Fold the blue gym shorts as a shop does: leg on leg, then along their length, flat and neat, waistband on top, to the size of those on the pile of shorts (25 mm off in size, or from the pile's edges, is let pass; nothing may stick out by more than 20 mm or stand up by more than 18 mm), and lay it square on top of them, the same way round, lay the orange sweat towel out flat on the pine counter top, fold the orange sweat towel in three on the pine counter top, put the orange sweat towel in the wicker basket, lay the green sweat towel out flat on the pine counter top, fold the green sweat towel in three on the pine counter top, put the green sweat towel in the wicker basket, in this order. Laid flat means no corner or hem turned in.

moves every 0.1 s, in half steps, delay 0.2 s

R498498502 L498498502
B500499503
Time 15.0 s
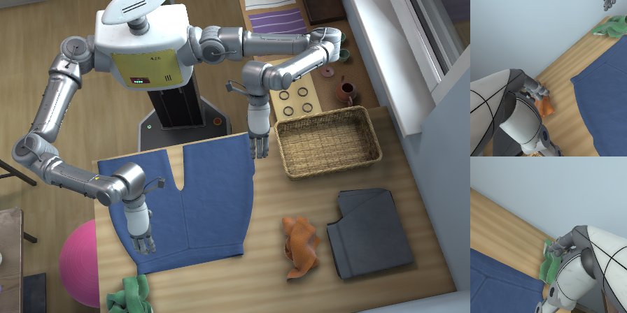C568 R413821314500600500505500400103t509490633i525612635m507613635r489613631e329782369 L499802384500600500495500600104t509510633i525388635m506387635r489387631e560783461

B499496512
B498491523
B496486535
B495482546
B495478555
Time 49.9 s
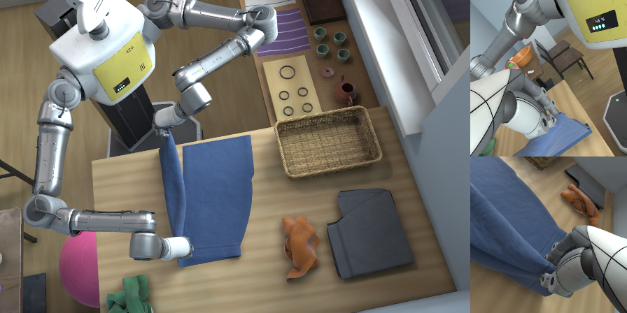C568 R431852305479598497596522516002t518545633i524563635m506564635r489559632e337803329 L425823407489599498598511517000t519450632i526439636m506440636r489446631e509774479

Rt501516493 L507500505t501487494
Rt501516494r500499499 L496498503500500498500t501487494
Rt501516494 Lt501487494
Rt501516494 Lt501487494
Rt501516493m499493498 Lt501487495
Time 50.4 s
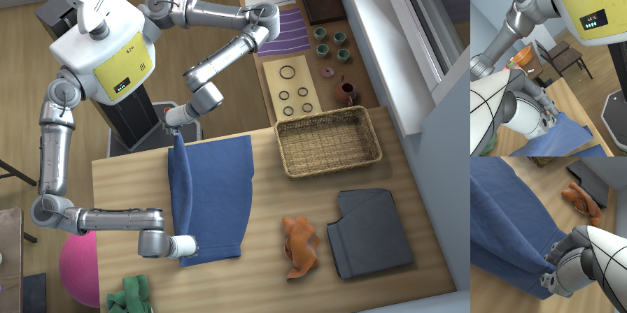C568 R434852305477597496596524516002t518545633i525562635m507564635r489559631e339803328 L430824407488599498598512517000t519450632i526439636m506441636r489447631e510775481

Rt501516493 Lt501487495
Rt501516493r500499500 Lt501487495
Rt501517493 Lt501487494
Rt501517493 Lt501487494
Rt501517493 Lt501487494
Rt501517493 Lt501487494
R507494505500500502500t501517493 L515504505t501487494
R520490506499500504500t501517493 L537510509498500502500t501487494
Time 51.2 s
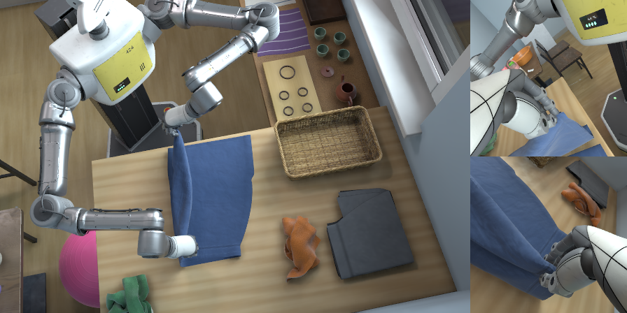C568 R434852305477597496596524516002t518545633i525562635m506563635r489558631e339803328 L430824407489599498598512517000t519450632i526439636m506441636r489447631e510775481

R528492508497498507500t501517493 L553518511t501487494e511520532
R530496508497498507500t501517493 L558522512498500502500t501487495
R528502508497500507500t501517493 L554524513t501487495
R526506507497500507500t501517493 L550526512500500502500t501487495
R526508507499500506500t501517493 L550532512500500502500t501487494
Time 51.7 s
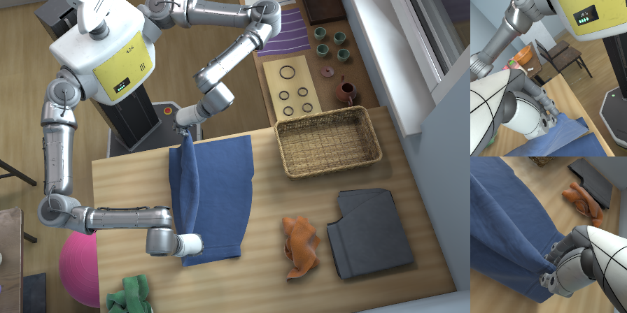C568 R439851306473596495595528517002t518545633i525562635m506563635r489558631e346803329 L440827409487599497598513517000t519451632i526439636m506441636r489447631e512779488

R526510507499500506500t501517493 L551534510t501487494
R526512507497500507500t501517493 L549536510500500500500t501487494
R526516507497500507500t501517493 L547538511500500502500t501487494e503520516
R524516507497500507500t501517493 L545540511t501487494
R522516506497500507500t501517493 L545540509t501487494
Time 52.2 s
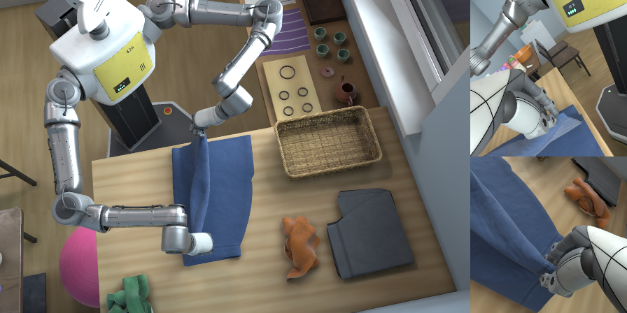C568 R446854307467594494593534516002t518545633i525562635m506563635r489558631e356803330 L454836411485599497597515517000t519450632i526439636m506441636r489447631e514786495

R522518506499500506500t501517493 L543544509498500500500t501487494
R522520506499500504500t501517493 L543544509t501487495
R522520508497500505500t501517493 L541546510500500502500t501487495
R522520506497500505500t501517493 L539546508t501487495
R519522504499500504500t501517493 L537546509t501487494
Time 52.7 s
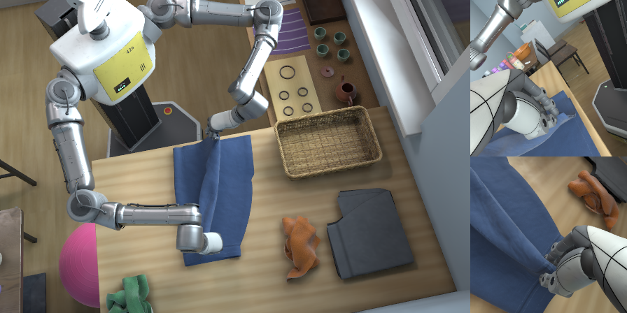C568 R453860308461592493590540516002t518545633i525562635m506563635r489558631e368806333 L467849413483598496597517517000t519451632i526439636m506441636r489447631e514795501

R518522507499500504500t501517493 L537544509500500500500t501487494e498522500
R518522507499500504500t501517493 L534544507t501487494e497522496
R517522505499500504500t501517493 L532544506t501487494e497524495
R515522505499500504500t501517493 L530544506498500500500t501487494e497524495
R513520505499500504500t501517493 L530542508t501487494e496528499
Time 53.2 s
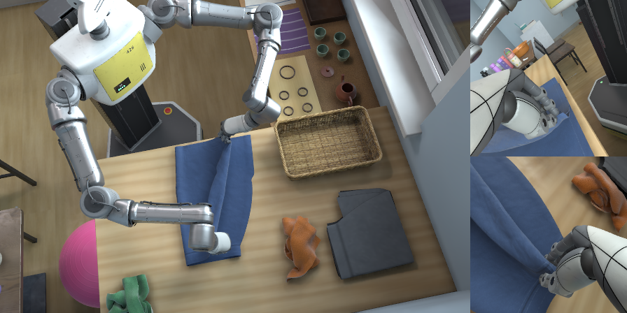C568 R458866309457590493589544515002t518545633i525562635m506563635r489558631e375807336 L476861415481598497597519516000t519450632i526439636m506441636r489447631e514800502

R513518503499498504500t501517493 L528540508500500500500t501487494e495528495
R511518506498498502500t501517493 L526538507t501487495e496522489
R507514505498500502500t501517493 L517528505500500500500t501487495
Rt501517493 Lt501487494
Rt501517493 L500500502t501487494
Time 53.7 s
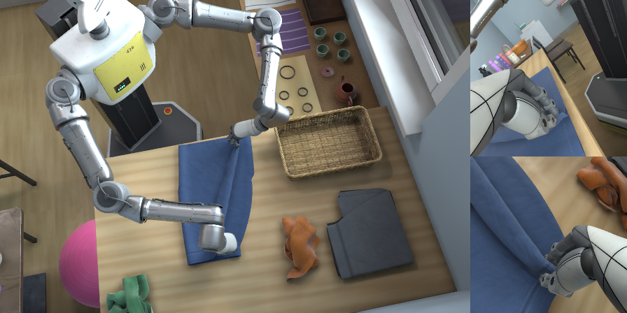C568 R462872310453588492587547515002t518544633i525562635m506563635r489558631e383809341 L484872416480598496597520516000t519451632i526439636m506441636r489447631e513806502

Rt501517493 Lt501487494
Rt501517493 Lt501487494
Rt501517493 L498500500t501487494
Rt501517493 Lt501487494
R496500499t501517493 Lt501487494
Rt501517493 Lt501487495
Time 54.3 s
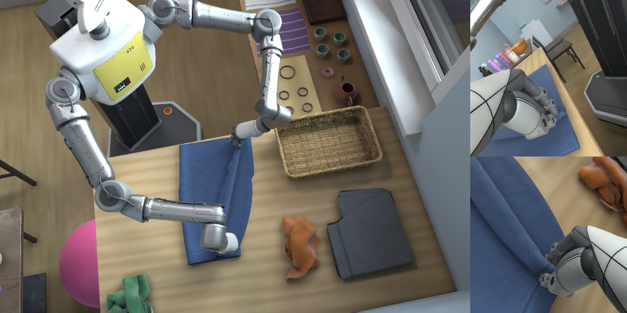C568 R462873310453588492586548515002t518544633i525562635m506563635r489558631e384809341 L485874416480598496597520516000t519451632i526439636m506441636r489448631e513807502

Rt501517493 Lt501487495
Rt501517493 Lt501487495
Rt501517493 Lt501487494
R498498502t501517493 Lt501487494
R503498504t501517493 L503498504t501487494
R507500505t501516493 L507496503t501487494
R507500505t500510496i499492497m500496498r500502500 L509498504t501487494
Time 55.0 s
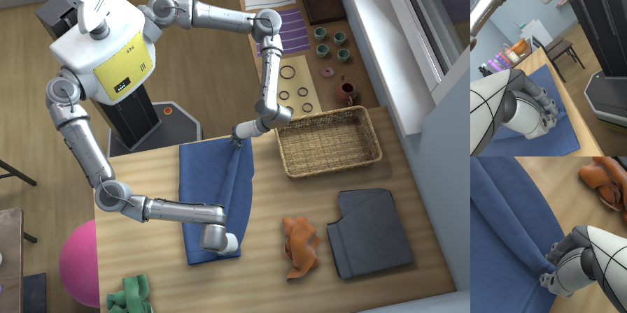C568 R462873310453588492586548515002t518544633i525562635m506563635r489558631e384809341 L485874417480598496597520516000t519450632i526439636m506441636r489448631e513807502

R507500505500500498500t499500499i499498499m500499499r500505500 L509498502t501487495
R505500503502500489500t498490501i500505500m500504500r500509500 L509498502503500493500t500493498i497511496m500504498r500497501
R502500502503500483500t499493501i500502500m500501500r500505500 L505498503502500489500t499503501i498504498m501500499r500493501
R502498502502500481500t498490501i500505500m501505500r500506500 L502498502501500487500t498512502i499498499m501496499r500492500
R505496503504500481500t499495501i500502500m500502500r500502500 L502498502501500487500t498510503i499501499m501499500r500492500
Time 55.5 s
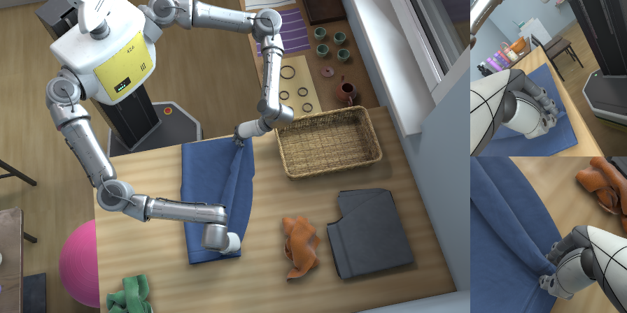C568 R465874310458590493589543515011t516538634i525565635m506565635r489565631e383811341 L488874417484599497597516517000t518451632i526438636m506440636r489445631e513806502

R505498503505500483500t499494500i500505500m500505500r500506500 L504498501501500487500t498511502i500496500m500495500r500491500
R505498503502500481500t500499500i500502500m500502500r500502500e480510492 L504498501502500489500t499504501i500498500m500498500r500495500
R505498503502500481500t499496500i500505500m500505500r500505500 L504498501502500489500t499505500i500495500m500495500r500494500
R505498503504502481500t500499500i500502500m500502500r500502500 L502498502503500487500t500500499i500499500m499500500r499500500
R511496504504502481500t499495500i500505500m500505500r500505500 L502496502501500487500t500503499i500496500m500497500r500497500
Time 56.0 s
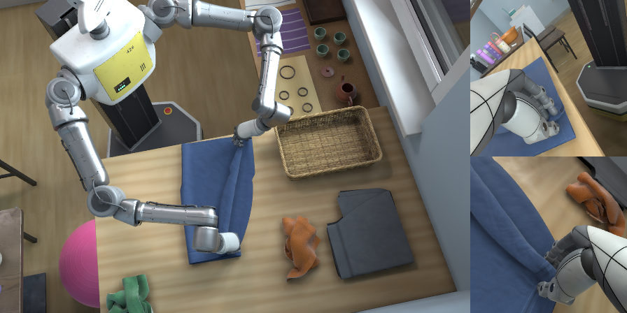C568 R468874311474596495595527516022t515531634i525570635m506570635r489570631e375814338 L490874417494600499598506517012t516464635i525436635m507435635r489435631e514803502

R515496505504500481500t500498500i500502500m500501500r500502500 L505496503501500487500t500501500i500499500m500499500r500499500
R520496506504500481500t499495500i500504500m500504500r500505500 L509498504502500489500t499504500i500496500m500496500r500495500
R520496506503500483500t500499500i500501500m500501500r500501500 L511498504502500489500t500502500i500498500m500498500r500498500
R520496506502500481500t499496500i500504500m500505500r500504500 L513496503501500487500t499505500i500495500m500495500r500495500
R520494506502500481500t500499500i500502500m500502500r500501500 L513494503501500487500t500501500i500499500m500499500r500499500
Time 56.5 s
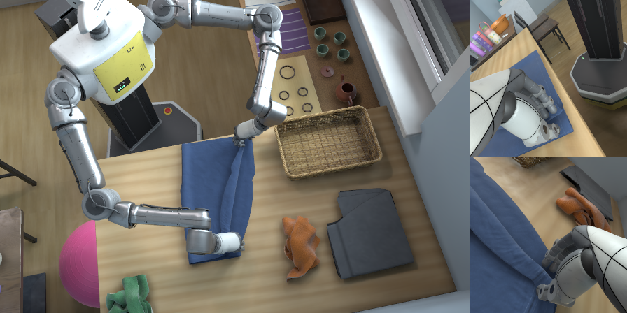C568 R472874312489599498598511516031t515527634i525575635m506574635r489576631e372817338 L493874418504600501598496517019t516467634i525432635m506432635r489431631e514800502

R520494506504500481500t499496500i500505500m500505500r500505500 L511494504501500487500t499504500i500496500m500496500r500496500
R520492506504500481500t500499500i500501500m500501500r500501500 L511496504502500489500t500501500i500498500m500499500r500498500
R519494504502500481500t499496500i500504500m500504500r500504500 L513498503503500493500t499505500i500495500m500495500r500495500
R519494504503500483500t500498500i500501500m500501500r500501500 L513498503501500496500t499507500i500493500m500493500r500493500
R517496505501500487500t499495500i500505500m500504500r500505500 L511498504t499507500i500493500m500493500
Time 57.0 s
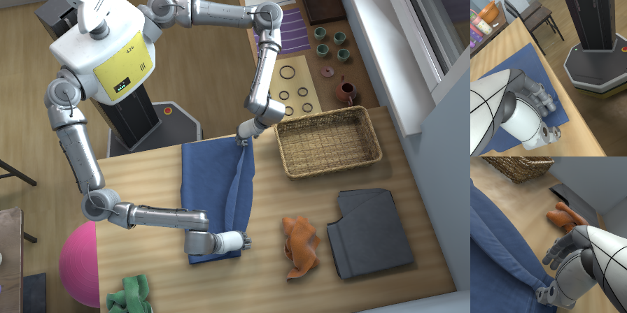C568 R480872313508600501598492517040t514523634i525579635m506579635r489579631e370821339 L497873419515599503597485517028t515471634i525427635m506427635r489426631e514798502

R517494505500500492500t499492499i500507500m500507500r500507500 L509498504500500498500r500496500
R518496507t498489499i500508500m500508500r500508500 L509498502502500498500
R518496507501500496500t499491499 L509498502501500496500
R517498505501500496500t499494500 L509498502
R515498503501500496500 L509498504
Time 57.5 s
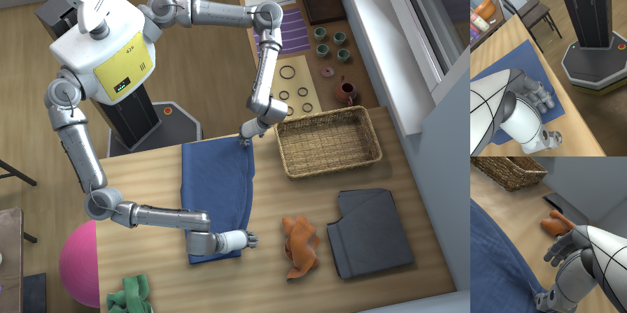C568 R485872314514599502598486517058t512513633i525587635m506587635r489588631e372823340 L500873419517599503597483517041t514478634i525420635m507420635r489420631e514797502

R515496505501500496500 L509498504500500498500e500492492
R515496505499500494500t500501500 L509498502e500492492
R515496505499500494500t500503500e520496508 L509496502499500496500e501500494
R513494505501500496500t501503500 L507494503
R507478505t500503501 L500480502
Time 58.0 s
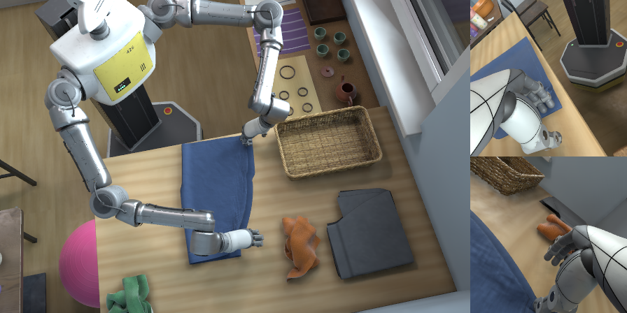C568 R490872315519598503597481517063t512509634i525588635m506589635r489589631e376823342 L503873420519598503597481516041t514478634i525420635m507420635r489420631e515796503

R501464504t500503500 L496466501
R498456500 L492456500
R496456501t500501500 L490456500502500500500
R496456501 L492458500
R498456500 L494458499
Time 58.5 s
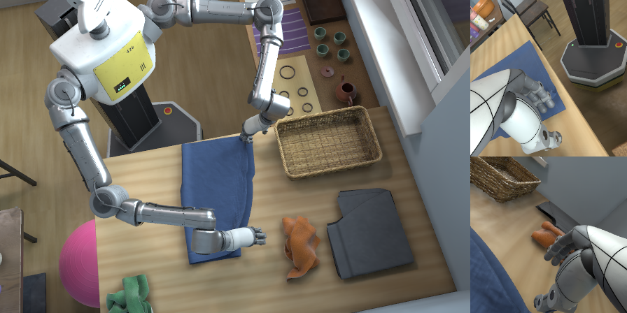C568 R492865315520598503597480517059t512513634i525588635m506589635r489589631e377820341 L503866420520598503597480516041t514478634i525420635m507420635r489420631e515793504

R498456502 L494458499
R498460502 L494462501
R496476503 L494476501
hold
hold
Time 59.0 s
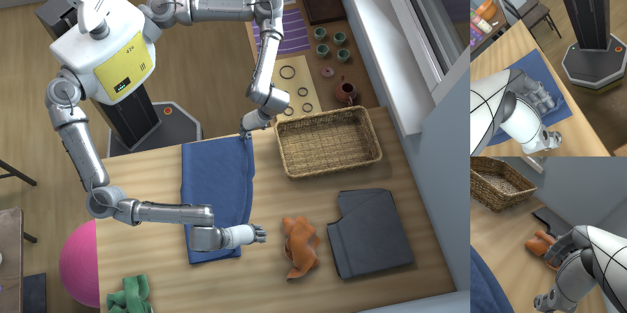C568 R492854315520598504597480516059t512513634i525588635m506589635r489589631e376815339 L502855419520598504597480517041t514478634i525420635m507420635r489420631e515788504

R498498500
hold
hold
L496498501
R498496502
hold
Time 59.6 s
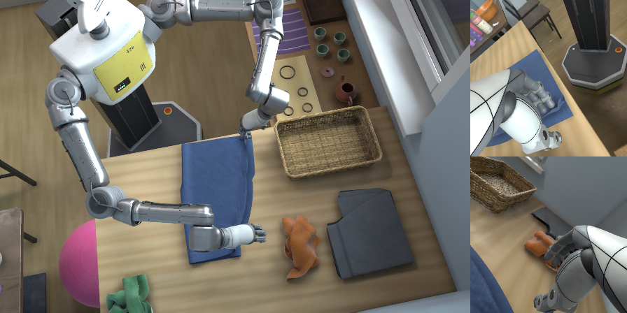C568 R492854315520598504597480517059t512513634i525588635m506589635r489589631e376815339 L501855419520598504597480517041t514478634i525420635m507420635r489420631e515787504

L498498500
hold
R496498501
R482504500499500504500 L491504498
R461514500498500511500 L482514492498500502500e501506484
R447520499497500517500 L475520489
R442524498496500519500 L475520487498500502500
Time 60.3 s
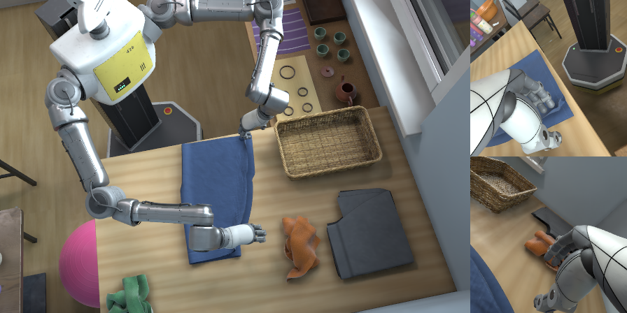C568 R489855315517598503597482517059t512513634i525589635m506589635r489589631e373815338 L500856419519598504597480516041t514478634i525420635m507420635r489420631e515788503

R442524498496500519500 L475520489
R442522498498500519500 L475520489498500502500
R442522498498500519500e480492490 L475522489498500502500
R442524498496500519500e480492490 L475522489
R444522497498500519500 L473520489498500502500
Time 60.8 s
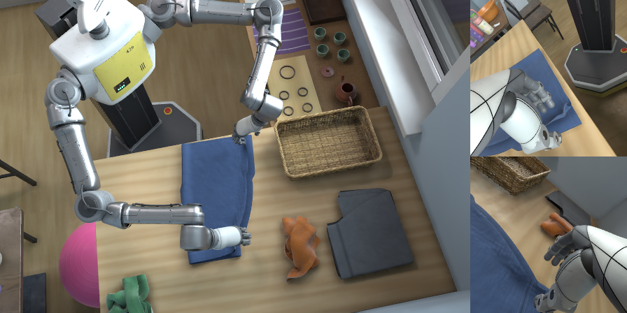C568 R474861314501600500599499517059t512513634i525589635m506589635r489589631e365814335 L494862415517599503597483517041t514478634i525420635m507420635r489420631e514792499

R444522497498500519500 L473520489499500504500
R457522499497500515500 L482520493
R480520502 L491520498
R496516503 L498518500
R500516502 L498518502
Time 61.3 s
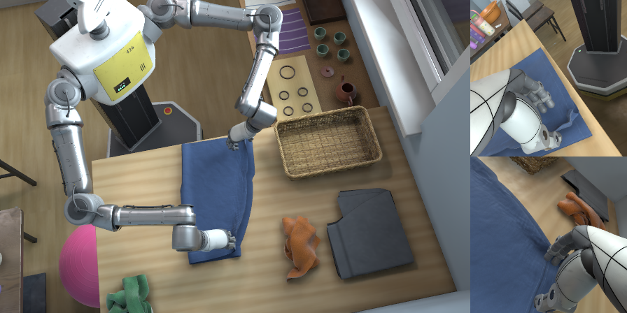C568 R461867313486599497598514516059t512513634i525589635m506589635r489589631e359814333 L489868412515599502597485517041t514478634i525420635m507420635r489420631e514795496

R498518502 L498518502
R498518502 L498516502
R498512502 L500512502
hold
hold
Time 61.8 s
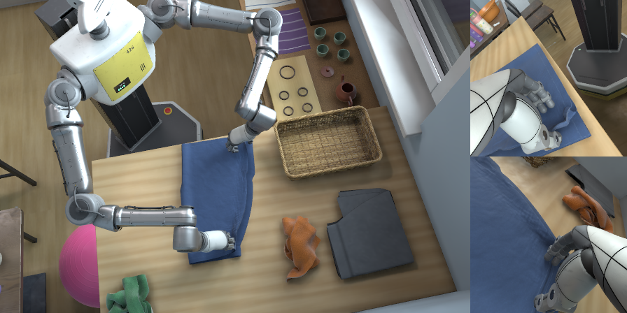C568 R460873313486599497598515517059t512513634i525589635m506589635r489589631e359816334 L488873412515599502597485517041t514478634i525420635m507420635r489420631e514799496

hold
hold
R498500502
R498502502 L498500500
hold
R498502500
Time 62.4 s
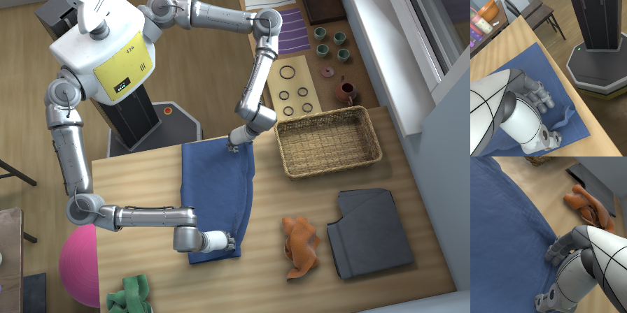C568 R460874313486599497598515517059t512513634i525589635m506589635r489589631e360817334 L489874412515599502597485517041t514478634i525420635m507420635r489420631e514799496

hold
R498502502
R498504502 L498500502
R498504500
hold
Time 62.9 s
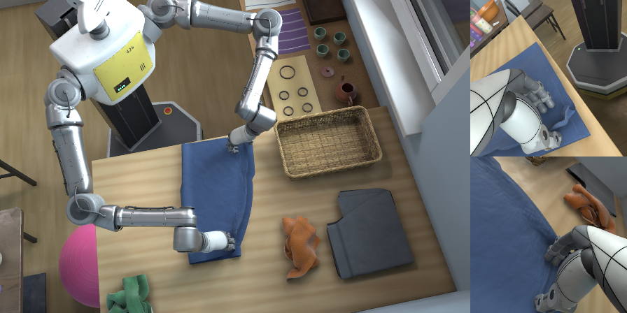C568 R460874313486599497598515517059t512513634i525588635m506588635r489589631e360817334 L488874412515599502597485517041t514478634i525420635m507420635r489420631e513799496

Rm500501501
hold
L500500500
R500502500i500501501m500502501 L502500502
R504502497 L506498501
R505502495 L508498500
R505504495m500503501 L508500500
R505504495i499501500 L509500502
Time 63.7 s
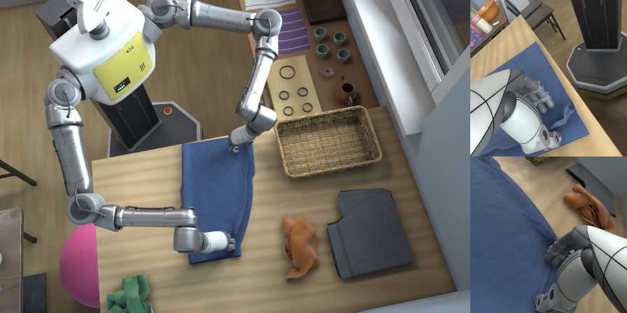C568 R461874312486599497598514517059t512513634i525588636m507587635r489589631e361817334 L489874412515599502597485517041t514478634i525420635m507420635r489420631e513799496

R505504495m500504501 L509498502
R507504494 L508500500
R507504494i500502499m499504501 L506500501
R505504495m499505501 L506500501
R505502495 L509500502
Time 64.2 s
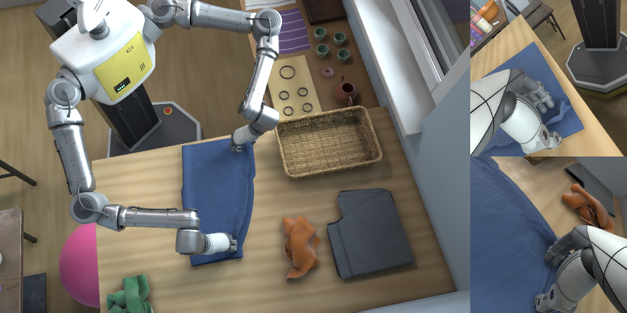C568 R463874311486599497598514517058t512513634i524588636m507587635r489589631e364817335 L492874412515599502597485517041t514478634i525420635m507420635r489420631e513800496

R505502495i500502500 L508500500i500501500
R505504495m499505501 L508498500
Rm499505501
hold
Rm499506501
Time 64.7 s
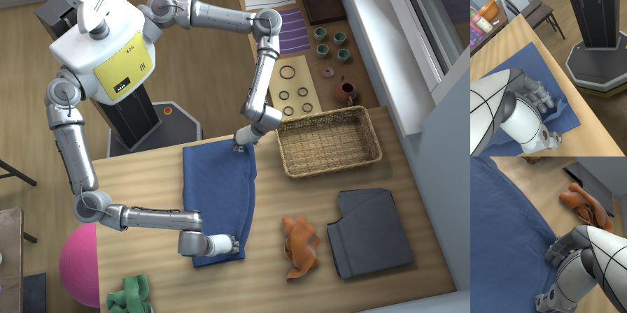C568 R465874310486599497598514517059t512513634i525589635m507588635r489589631e366817335 L494874412515599502597485517042t514478634i525420635m507420635r489420631e513800496

hold
R500500500t500502500i500498501m500500501r500498500 Lt500498500i500501500m500502500r500501500
R502492500t501505500i500494500m500495500r500494500 L498500500t500495500i500502500m500501500r500505500
R504484499t501509500i500491500m500491500r500491500 L496500501t500498500m500502500r500501500
R506476499t502510500i500489500m500490500r500490500 L494500501t500498500r500503500
R504472501t500504500i500498500m500499500r500495500 Lt500494499i500504500m500503500r500505500
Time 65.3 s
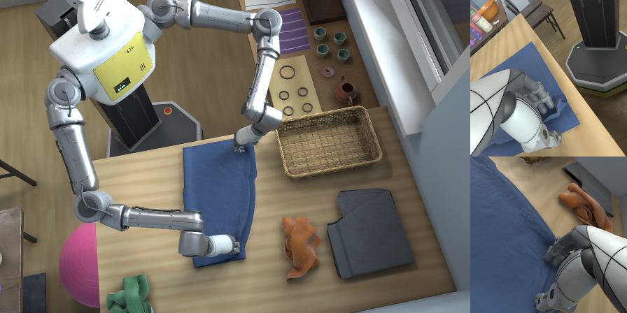C568 R465873309486599497598515517051t513517634i525584635m506584635r489584631e366816335 L494874412515599502597485517037t514475634i525422635m506421635r489423631e513800496

R504472501t500499500i501500500m501500500r500499500 L496500501t500501500i500501500m500501500r500502500
R508476500t500501500i500499500m500498500r500499500 L496500501500498500500t500496500i500502500m500501500r500503500
R518486500502500498500t500501500i500499500m500499500r500497500 L496500501500498502500t500501500m500502500r500499500
R527494503503500493500t500506499i499496499m500499499r500498500 L498500502499500504500t500498500i500502500m500501500r500502500
R531498502502500491500t500501500i500498500m500499500 L498500500499500506500t500493498i500504499m500502499r500504500
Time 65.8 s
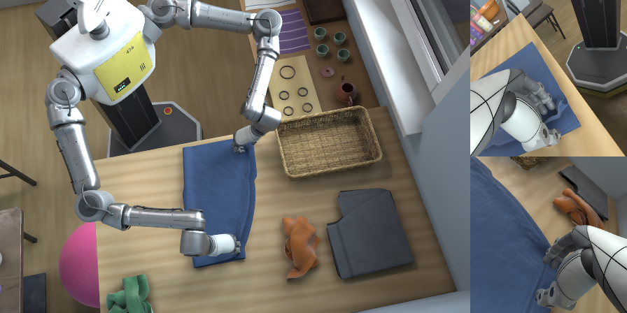C568 R468867309486599498598514517040t514522634i525579635m507579635r489578631e369813336 L493875412514599503597486517031t515472634i525425635m506424635r489426631e513800496

R533498501500500492500t500502500i500499500m500499500 L496500501499500506500t500499500i500502500m500503500r500501500
R533498501500500492500t500505499i500498500m500498500 L496500501499500506500t500499500m500501500r500503500
R531498504501500494500t500501500i500499500m500499500 L498500502499500506500t500497500i500502500m500501500
R531498502501500494500t500502500 L498500502499500506500t500500501i500501500m500501500r500501500
R529500502500500492500t500505500i500497500m500498500 L496500501497500507500t500499500r500501500
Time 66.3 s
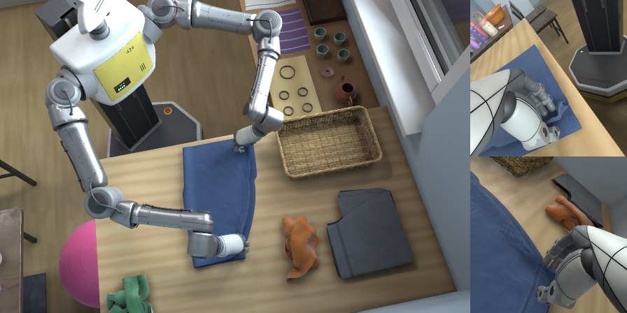C568 R477868309492600499598508517034t515526634i525577635m507578635r489577631e375814338 L492875412509600502598491517026t515470634i525428635m506427635r489429631e513801496

R516506501t500499500i500501500m500499500 L496500501497500507500t500496499i500503499m500502500r500503500
R502512502i500501500 L496500501499500506500t500500501i500501500r500499500
R496514501 L498500500499500504500t500499500i500499500m500499500r500501500
R496516503 L500500500499500504500t500495499i500502500m500501500r500501500
R496516503 L500500502499500506500t500499500i500498501m500499501r500499500
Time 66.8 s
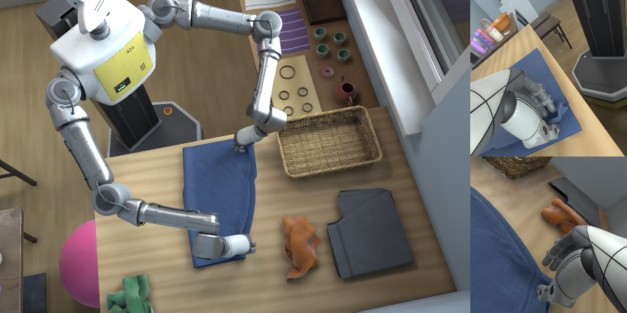C568 R482870309496600500598504517034t515526634i525577635m507576635r489577631e381814341 L492875412503600501598497517021t516467634i525431635m506429635r489431631e513803497

R496516503 L498500502499500506500t500502501i500500501m500502501
R498516502 L500500502499500506500r500498500
R498514502t500501500i500499500m500499500r500498500 L500500502499500506500t500501500i500501500r500502500
Rt500502500m500500501 L498500502t500497500i500501500r500504500
Rt500506499i500497500m500499500r500495500 L496498501t501492498i500504499m500502499r500506500
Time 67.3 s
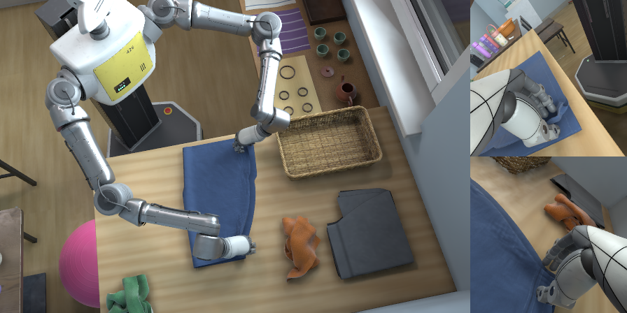C568 R482874309496600500598504517035t514525634i525577635m507576635r489577631e381817342 L492876412497600500598503517021t516468635i525430636m506430636r489430631e513805497

R496498503t500502500m500497500r500498500 L494498501t501488497i499506499m500503499
Rt500503501i500496501m500495500r500496500 Lt501487496i499507498m500504499r500503500
R496498501t500502501i500496500m500495500 L496500501t500491497
R496498501t500503500i500495500m500495500r500496500 L496498501t500494498i500503499r500501500
Rt500501500i500498500m500499500r500496500 L494498501t499497499m500502499r500501500
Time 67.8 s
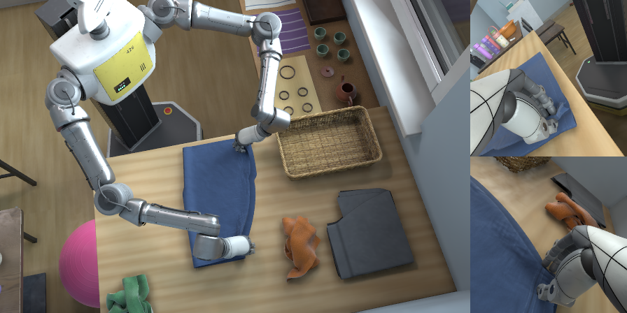C568 R482875309496600500598504517027t515529634i525572636m507572636r489571631e381817342 L491876412496600500598504517003t518455631i524437634m506434634r489436631e513805497

Rt500506498i500496499m500499499r500494500 L494498499t499497500i500502500
Rt501511497i499494498m500497499 Lt499497500r500501500
Rt501513497i499492498 L496498501t499497499m500501500r500501500
Rt500510498 Lt500496498i500503499m500502500r500502500
Rt500505499m500498500r500499500 Lt500496498i500504499r500502500
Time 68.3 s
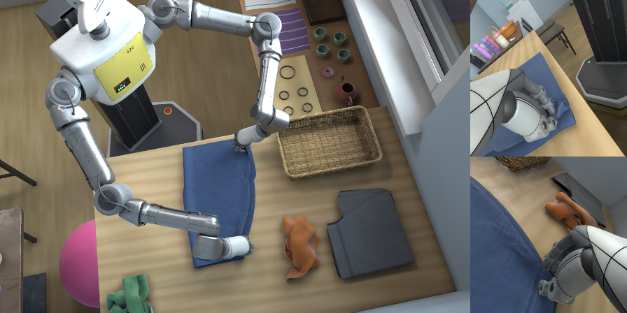C568 R482875309496600500598504517011t517539632i524564634m507568635r489565631e381817342 L491876412496600500598504517001t518454632i524438634m506436634r489438631e513805497

R496498503t499504499i500498499m500497499r500498500 Lt500496499
Rt499503499r500497500 Lt500496499
Rt499503500i500498500 Lt500495499m500501500
Rt499503499m500499500 Lt500495498r500501500
Rt499503499i500498500m500499500r500499500 Lt500495498
